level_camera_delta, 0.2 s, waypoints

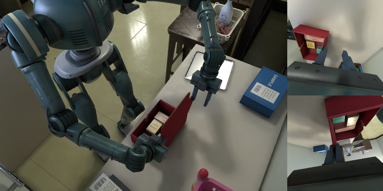R 40 860 399, 45 64 63, -82 0 58, 6. L 206 835 565, -15 94 -30, 82 -5 -57, 45. Base. Camera 1734, -3 81 58, 100 4 0

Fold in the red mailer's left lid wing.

R500500500500501500495 L475507515493501505501 B500500500
